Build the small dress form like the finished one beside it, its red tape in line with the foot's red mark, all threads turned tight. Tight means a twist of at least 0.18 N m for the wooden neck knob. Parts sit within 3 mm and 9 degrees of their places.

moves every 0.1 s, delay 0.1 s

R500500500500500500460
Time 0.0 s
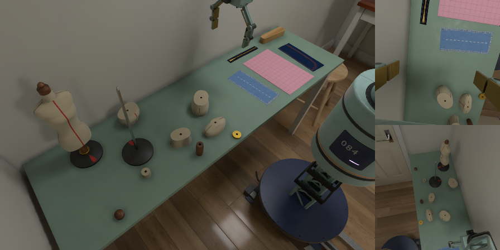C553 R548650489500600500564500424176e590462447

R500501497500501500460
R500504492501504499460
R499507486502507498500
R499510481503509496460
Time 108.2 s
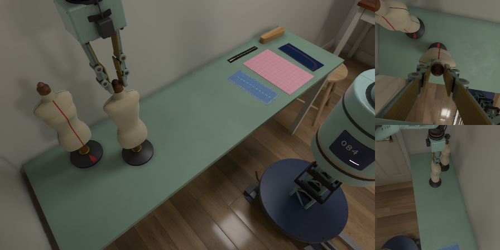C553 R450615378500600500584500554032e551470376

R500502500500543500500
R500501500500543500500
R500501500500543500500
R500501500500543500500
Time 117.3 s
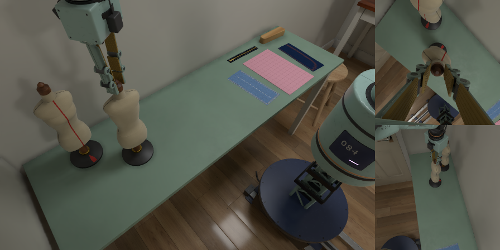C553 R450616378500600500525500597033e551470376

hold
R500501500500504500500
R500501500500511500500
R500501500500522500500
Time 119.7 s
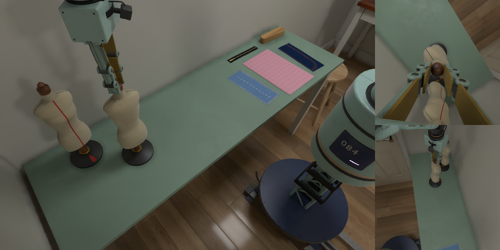C553 R451616378500600500478500403032e551470376

R499501500500542500500
R499501500500542500500
R500501500500542500500
R500501501500543500500
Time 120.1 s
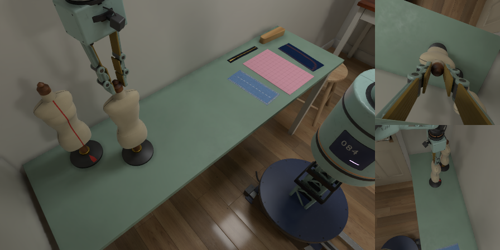C553 R451616378500600500425500434032e551470376

R500501501500543500500
R500501501500542500500
R500501500500542500500
R500501500500542500500
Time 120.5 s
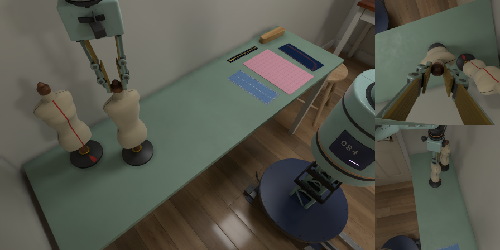C553 R451616378500600500401500490032e551470376

R500501501500543500500
R500501501500542500500
R500501501500542500500
R500501501500542500500
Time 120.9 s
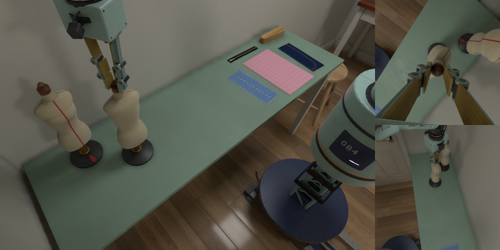C553 R450616378500600500413500550032e551470376

R500501501500543500500
R500501500500543500500
R500501500500542500500
R500501500500538500500
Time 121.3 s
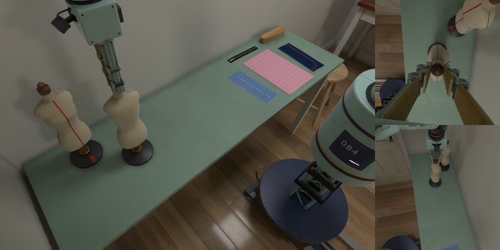C553 R450616378500600500459500591032e551470376

R500501501500523500500
R500501501500508500500
hold
hold
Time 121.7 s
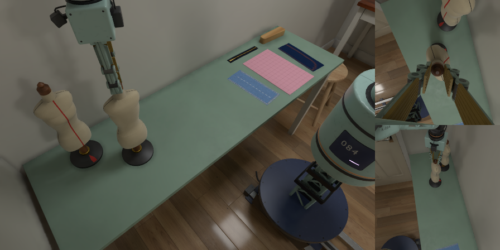C553 R450616378500600500479500598032e551470376

R500500500500500500513
hold
hold
hold
R500500500500498500500
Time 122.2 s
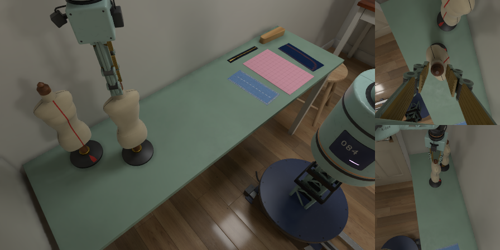C553 R450616378500600500479500598045e551470376

R500500500500491500500
R500500500500482500500
R500500500500471500500
R500500500500462500500
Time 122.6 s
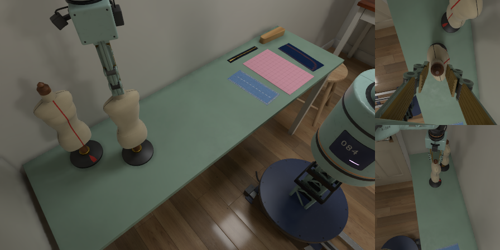C553 R450616378500600500455500589045e551470376

R500500500500458500500
R500500500500458500500
R500500500500458500500
R500500500500458500500
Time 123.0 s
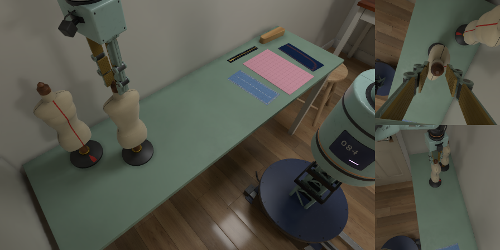C553 R450616378500600500412500547045e551470376

R500500500500457500500
R500500500500457500500
R500500500500458500500
R500500500500458500500
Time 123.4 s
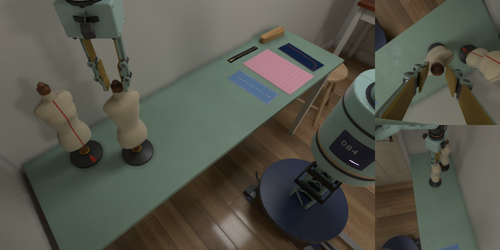C553 R450616378500600500401500487045e551470376

R500500500500458500500
R500500500500458500500
R500500500500458500500
R500500500500458500500
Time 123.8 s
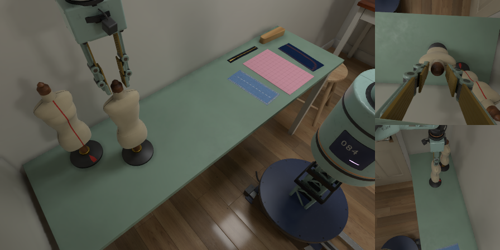C553 R450616378500600500427500431045e551470376

R500500500500458500500
R500500500500458500500
R500500500500458500500
R500500500500458500500
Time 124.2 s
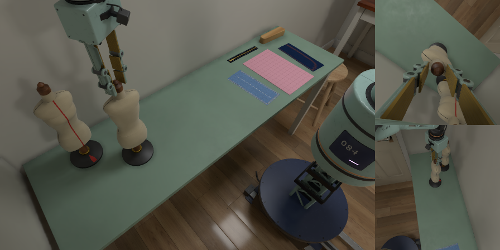C553 R450616378500600500481500402045e551470376

R500500500500458500500
R500500500500458500500
R500500500500458500500
R500500500500457500500
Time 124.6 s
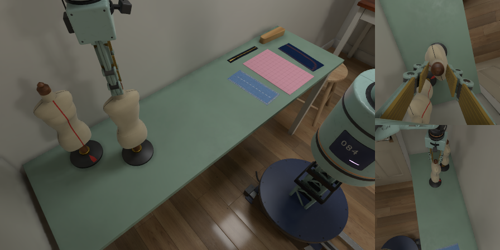C553 R450616378500600500541500409045e551470376

R500500500500458500500
R500500500500458500500
R500500500500458500500
R501500500500458500500
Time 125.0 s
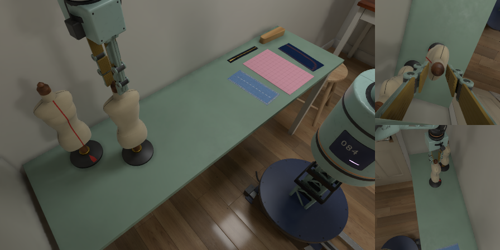C553 R450616378500600500587500450045e551470376

R501500500500458500500
R500500500500458500500
R499500500500458500500
R500501500500458500500
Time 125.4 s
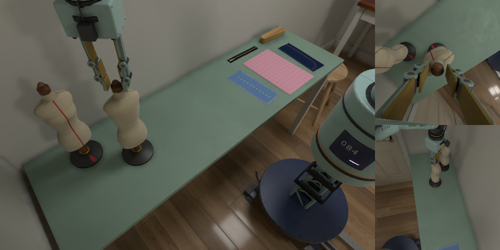C553 R450616378500600500600500510045e551470376

R500500500500458500500
R500500500500457500500
R500500500500457500500
R500500500500458500500
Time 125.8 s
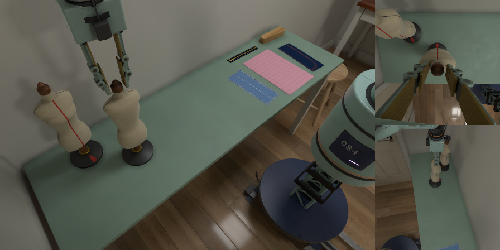C553 R451616378500600500575500566045e551470376

R500500500500458500500
R500500500500458500500
R500500500500470500500
R500500500500487500500
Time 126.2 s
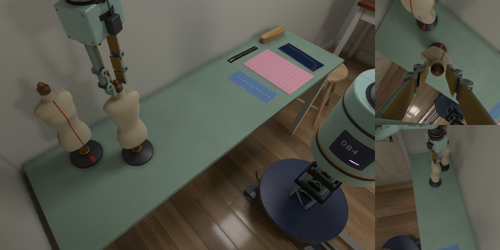C553 R451616378500600500528500596045e551470376

hold
hold
R500500500499500500474
hold
hold
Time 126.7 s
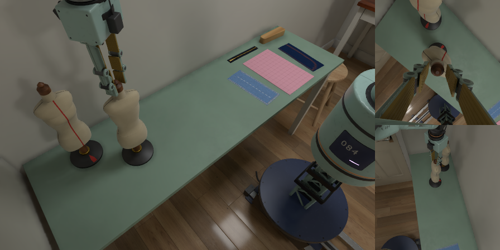C553 R451616378500600500526500597041e551470376

hold
hold
hold
R500500500501503500500
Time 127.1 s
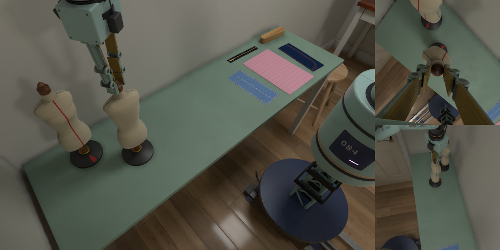C553 R451616378500600500526500597032e551470376

R500501500501510500500
R500501500500519500500
R500501500500530500500
R500501500500538500500
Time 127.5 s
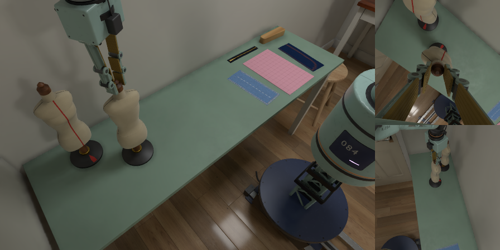C553 R451616378500600500544500590032e551470376

R500501500500542500500
R500501500500542500500
R500501500500542500500
R500501500500542500500
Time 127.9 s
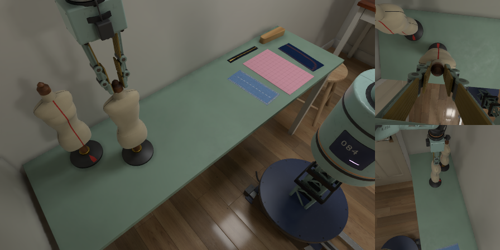C553 R451616378500600500588500548032e551470376

R500501500500542500500
R500501500500542500500
R500501500500542500500
R500501500500543500500
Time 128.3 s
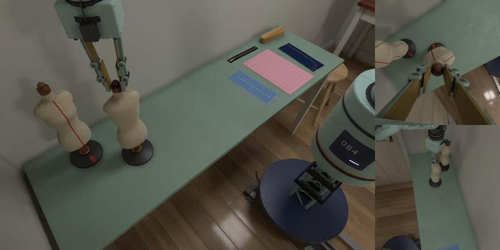C553 R451616378500600500599500488032e551470376

R500501500500543500500
R500501500500542500500
R500501500500542500500
R500501500500542500500
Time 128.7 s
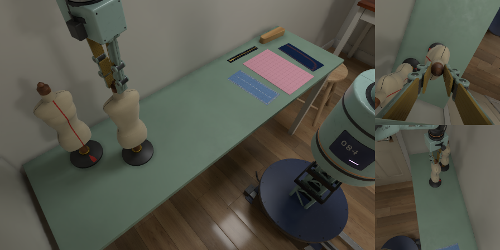C553 R451616378500600500574500432032e551470376

R500501500500542500500
R500501500500542500500
R500501500500542500500
R500501500500542500500
